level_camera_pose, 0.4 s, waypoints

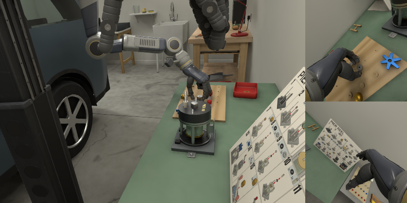R 2 40 252, 0 100 0, 100 0 -8, 96, tips 15 -12 123, 21 106 124, 4 106 125, -13 107 122, -28 104 102. L 159 394 870, 0 100 0, -88 0 47, 28, tips 15 -25 125, 24 -69 126, 6 -68 125, -10 -40 66, -21 -39 60. Base. Camera 1288, -3 42 91, 100 8 0
R500510313500600500600500492096t500500500i500500500m500500500r500500500l500500500 L540598467500600500412500547028t500500500i500500500m500500500r500500500l500500500 B500500500

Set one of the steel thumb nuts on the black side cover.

R501510313 L540603467500600500412500547028t500501500
